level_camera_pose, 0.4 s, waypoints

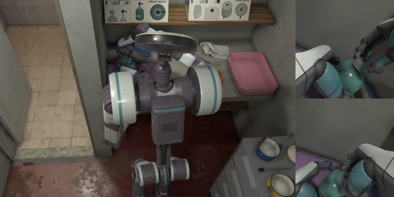R -105 1332 1394, 1 100 1, -98 1 21, 35, tips 22 30 153, 33 86 154, 9 85 154. L -103 1411 1389, -11 31 95, 99 0 11, 82, tips 22 -8 153, 29 -109 154, 6 -111 154. Base. Camera 1480, 3 80 60, 100 -4 0
R474833599501600501402501521035t500500500i500500500m500500500 L474853597489531595599500511082t500500500i500500500m500500500 B500500500

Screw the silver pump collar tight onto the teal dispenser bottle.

R474833599501600500431500572016t501516497i499493499m500493498 L474853597489531595599500511068t501484499i500510501m500507500
